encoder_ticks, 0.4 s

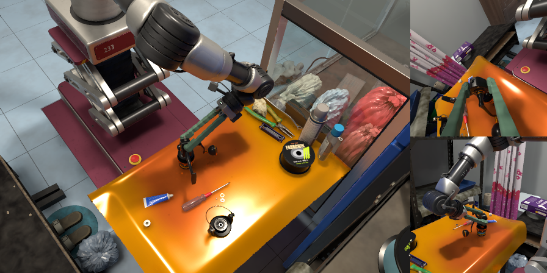R joints 9 87 48 93 92 -106 31, 470 -7 115, -13 -84 -53, -82 39 -42, 41. Torso joints 27. Camera 898 -342 909, -42 40 -82, 64 77 4
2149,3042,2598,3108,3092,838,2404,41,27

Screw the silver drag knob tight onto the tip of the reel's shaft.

2116,2986,2537,3196,3071,903,2403,32,27
